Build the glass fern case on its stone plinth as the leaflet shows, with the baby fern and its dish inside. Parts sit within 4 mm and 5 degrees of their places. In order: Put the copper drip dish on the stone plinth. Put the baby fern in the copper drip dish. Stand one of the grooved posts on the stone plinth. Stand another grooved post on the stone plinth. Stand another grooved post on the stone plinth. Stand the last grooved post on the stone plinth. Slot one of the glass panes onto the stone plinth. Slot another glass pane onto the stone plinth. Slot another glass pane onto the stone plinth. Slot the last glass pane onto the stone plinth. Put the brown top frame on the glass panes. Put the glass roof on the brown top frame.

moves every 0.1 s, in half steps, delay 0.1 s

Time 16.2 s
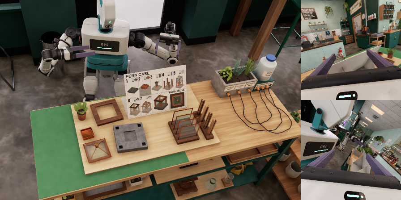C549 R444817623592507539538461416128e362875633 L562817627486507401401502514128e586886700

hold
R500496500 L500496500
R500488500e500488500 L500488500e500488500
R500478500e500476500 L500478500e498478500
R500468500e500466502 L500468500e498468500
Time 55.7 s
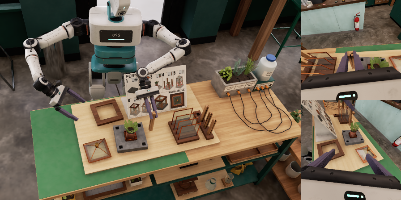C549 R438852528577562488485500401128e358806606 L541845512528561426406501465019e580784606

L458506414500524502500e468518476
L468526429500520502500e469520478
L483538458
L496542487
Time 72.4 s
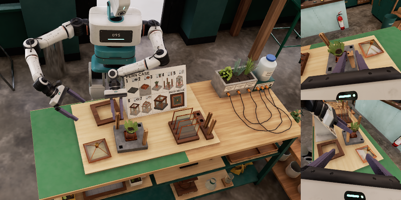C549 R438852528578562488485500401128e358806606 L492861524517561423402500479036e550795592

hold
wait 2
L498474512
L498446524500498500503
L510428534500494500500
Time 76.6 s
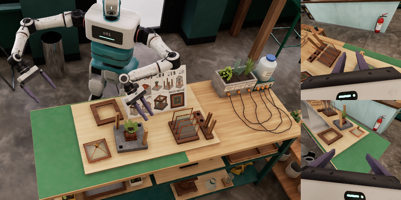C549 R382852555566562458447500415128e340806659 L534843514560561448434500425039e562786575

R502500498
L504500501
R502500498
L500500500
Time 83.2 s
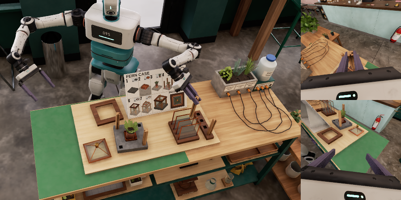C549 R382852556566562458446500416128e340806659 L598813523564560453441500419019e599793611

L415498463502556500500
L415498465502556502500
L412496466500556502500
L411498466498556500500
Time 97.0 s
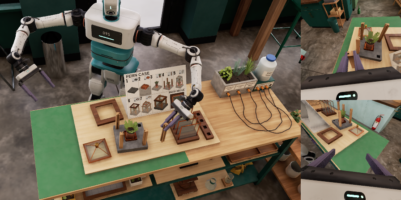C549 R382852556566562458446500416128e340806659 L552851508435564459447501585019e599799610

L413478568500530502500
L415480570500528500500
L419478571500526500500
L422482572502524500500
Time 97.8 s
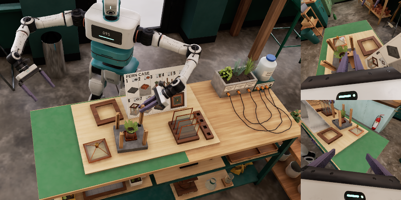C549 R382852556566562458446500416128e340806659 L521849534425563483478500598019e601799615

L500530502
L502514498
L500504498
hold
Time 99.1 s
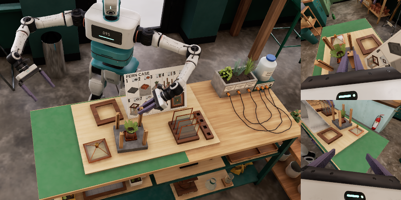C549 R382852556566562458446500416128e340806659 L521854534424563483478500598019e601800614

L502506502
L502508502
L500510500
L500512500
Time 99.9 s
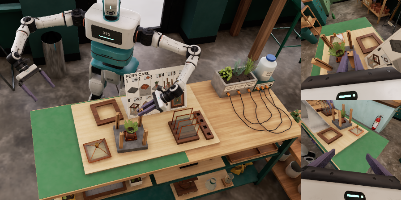C549 R382852556566562458446500416128e340806659 L521858534424563483478500598019e601800614

L500510500
L500510500
L500508500
L500506500
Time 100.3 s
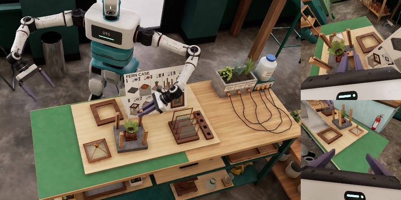C549 R382852556566562458446500416128e340806659 L521861534424563483478500598019e600800613

L500504500
L500504500
hold
hold
L500500500
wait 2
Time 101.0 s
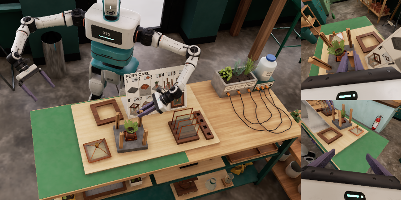C549 R382852556566562458446500416128e340806659 L521861535424563483478500598019e600800613

hold
L500500500500500500517
hold
hold
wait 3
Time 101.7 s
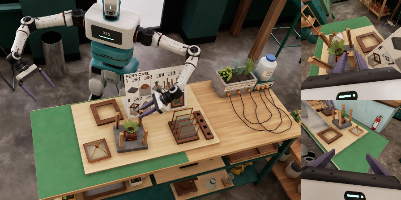C549 R382852556566562458446500416128e340806659 L521861535424563483478500598036e600800613

hold
hold
hold
L514474502
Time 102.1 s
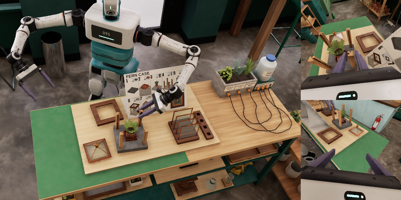C549 R382852556566562458446500416128e340806659 L521861535424563483478500598036e600800613

L530448505500500500484
L549434511
L565436513
L584462517500498498500
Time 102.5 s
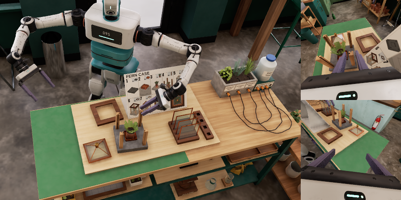C549 R382852556566562458446500416128e340806659 L529850536424563483478500598033e603800620

L598494521498496498500
L604510522498496498500
L606512523498496498500
L604512522500496498500e504508535
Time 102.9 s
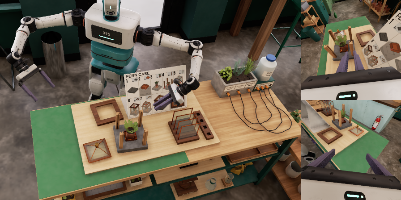C549 R382852556566562458446500416128e340806659 L550848541426564480475502597020e606800630

L604514522500496498500
L604514520498496498500
L604514520498496498500
L602510520498496498500
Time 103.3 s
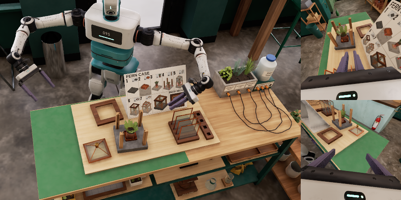C549 R382852556566562458446500416128e340806659 L573851546427565477472503596020e606801635

L594510521501496496500
L575510515501496496500
L551508509
L530504505
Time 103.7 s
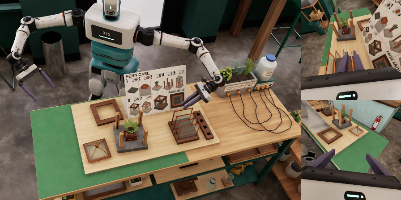C549 R382852556566562458446500416128e340806659 L592853550429566474469504595020e606801633

L514502502
hold
hold
hold
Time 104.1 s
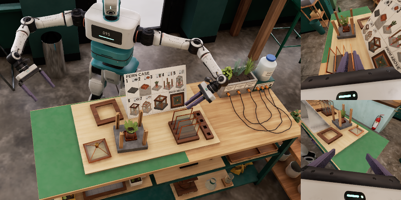C549 R382852556566562458446500416128e340806659 L594853550429566475469504595020e606801633

L500500500
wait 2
L492514499498500500500
L484530497
L482538497e500508502
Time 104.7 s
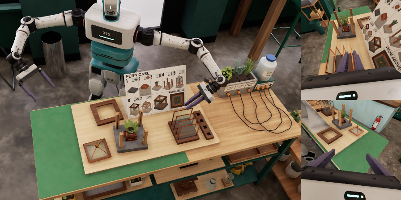C549 R382852556566562458446500416128e340806659 L593856550429566474469505595020e606801633

L483538495e498510502
L485532493
L487526496
L492518499
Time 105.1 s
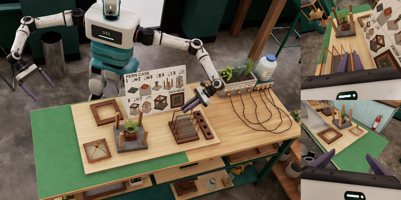C549 R382852556566562458446500416128e340806659 L589864549429566474469505595020e606802633

hold
hold
L500498500500500500480
hold
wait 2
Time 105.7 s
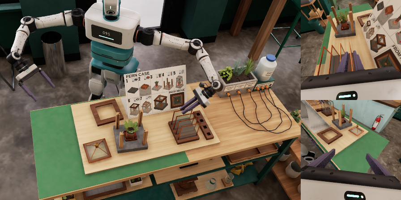C549 R382852556566562458446500416128e340806659 L589864549429566474470505595020e606802633

hold
hold
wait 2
L500472502
L496442501
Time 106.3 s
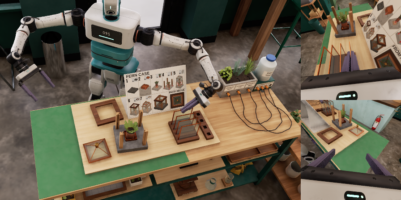C549 R382852556566562458446500416128e340806659 L589864549430566474469505595002e606802633

L482420497
L465412490
L445418480500502502500
L429428475500504502500
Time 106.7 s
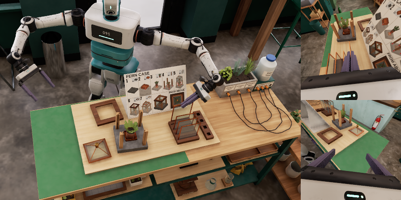C549 R382852556566562458446500416128e340806659 L584847547430566474469505595002e606801635

L424434472502504502500
L424436472502504502500
L422438472
L421438474500502502500
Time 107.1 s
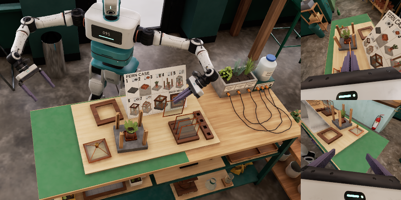C549 R382852556566562458446500416128e340806659 L568833541429566477472503596002e606800630

L419438476500504502500
L419440476
L417444475502502500500
L415446477502502502500
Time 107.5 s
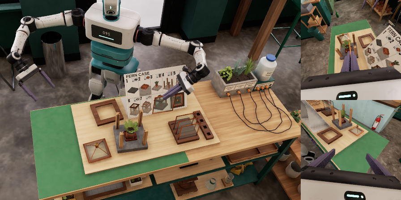C549 R382852556566562458446500416128e340806659 L550820536428566479474503597002e603798620

L412448479502504502500
L410452480
L407460484500502500500
L405468487500502500500
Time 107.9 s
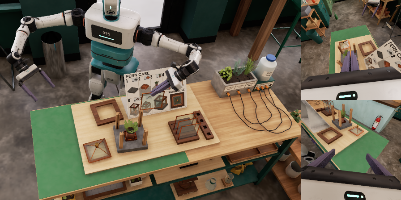C549 R382852556566562458446500416128e340806659 L531809531427566482476501597002e598795608

L402484493502504502500e474484461
L405504500
L424534505
L450560509
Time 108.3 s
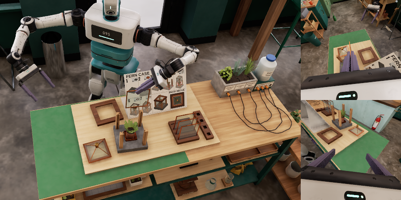C549 R382852556566562458446500416128e340806659 L510807530427566484478500598002e594793601

L479560506
L497548504
L502528500
L500514500
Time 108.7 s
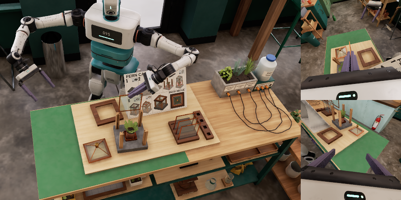C549 R382852556566562458446500416128e340806659 L505819531426566483478500598002e595795603

L500504500
hold
L502500500
hold
L500500500
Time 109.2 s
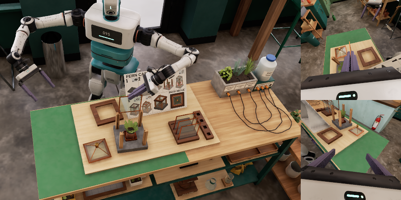C549 R382852556566562458446500416128e340806659 L505820531427566483478500598002e595796603

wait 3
L500502500
L502504500500502500500
L502506500
L500506500
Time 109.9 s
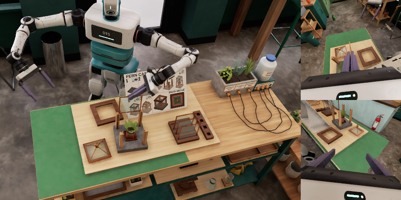C549 R382852556566562458446500416128e340806659 L505821531426566484479500598002e595796603

L500506502
L500508502
L500510500
L500508500
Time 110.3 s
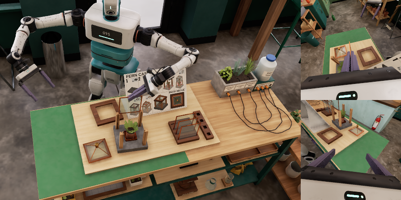C549 R382852556566562458446500416128e340806659 L505823531426566484479500598002e595796603

L500504500
hold
hold
hold
L500522500
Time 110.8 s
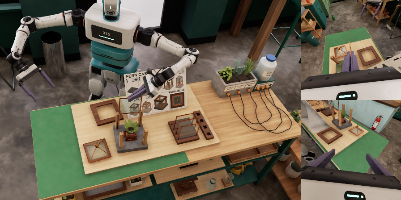C549 R382852556566562458446500416128e340806659 L505824531426566484479500598002e595796603

L500546500
L502562500
L502564500
L500566500
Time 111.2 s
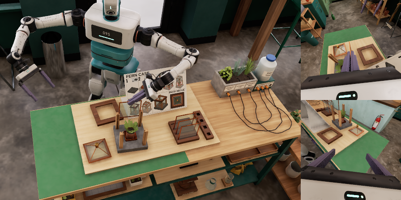C549 R382852556566562458446500416128e340806659 L505836531426566484479500598002e596798604

L500566500
L500566500
L502564500
L500554500
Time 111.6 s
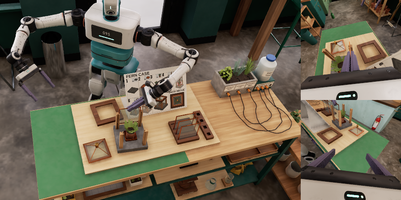C549 R382852556566562458446500416128e340806659 L505850531426566484479500598002e596801605

L500542500
L500528500
L500518502
L500508500
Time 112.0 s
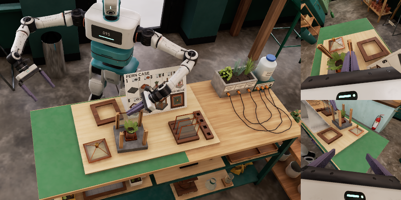C549 R382852556566562458446500416128e340806659 L505857531426566484479500598002e596802604

hold
hold
L500500500
hold
hold
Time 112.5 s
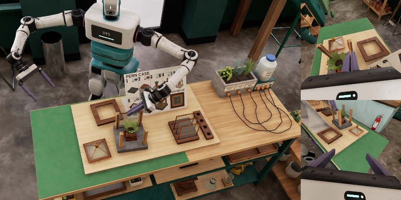C549 R382852556566562458446500416128e340806659 L505857531427566484479500598002e596802604

hold
hold
L500500500500500500515
hold
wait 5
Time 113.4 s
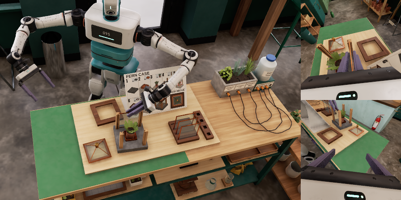C549 R382852556566562458446500416128e340806659 L505857531427566484479500598017e596802604

hold
L514476502
L529448507
L547430510
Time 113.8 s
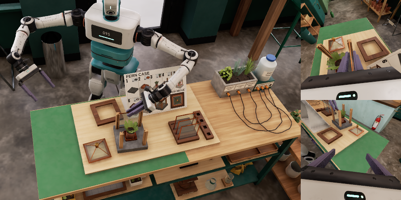C549 R382852556566562458446500416128e340806659 L507854531427566484479500598017e597801606

L559428510500498500503
L578444510
L592470510500498502500
L600494509
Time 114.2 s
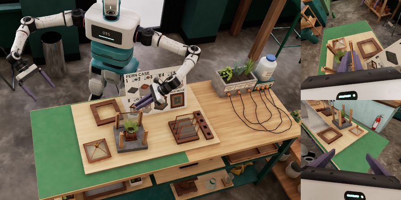C549 R382852556566562458446500416128e340806659 L522841534427566483478501597020e602799616

L602512510498498502500
L600520507498496500500
L600522509500496500500
L602520508
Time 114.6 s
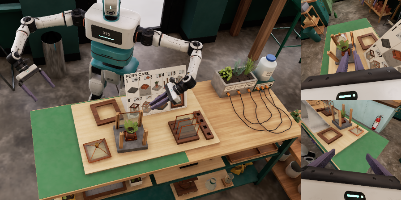C549 R382852556566562458446500416128e340806659 L544843536426565480475502597020e604798624

L602520508498498500500
L600520507498496500500
L600520509498496502500
L602522510498496502500
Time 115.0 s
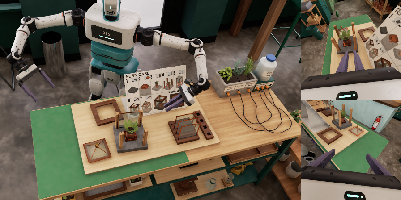C549 R382852556566562458446500416128e340806659 L566847538426564477473503596020e605797627

L602522508498496500500
L596520507
L590518508500498500500
L570514504500496500500
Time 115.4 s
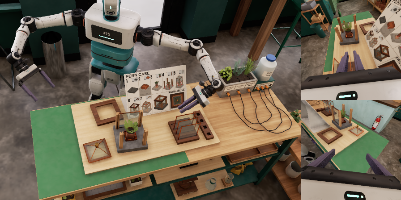C549 R382852556566562458446500416128e340806659 L588851540426563475471504596020e604798622

L550512505
L528506503
L514502500
L504502499
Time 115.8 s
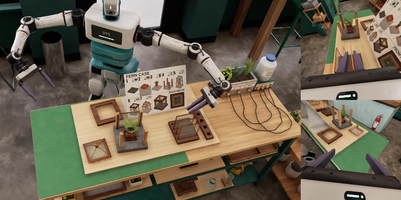C549 R382852556566562458446500416128e340806659 L597853541427563474469504595020e602800618

hold
hold
hold
hold
L492514499498500500500
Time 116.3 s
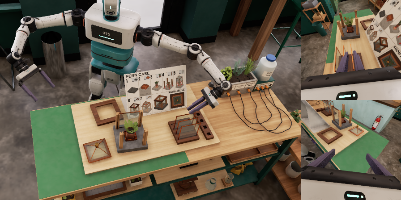C549 R382852556566562458446500416128e340806659 L598853541427563474469504595020e602800618

L485530495
L483538495498500500500
L481538495
L482532497
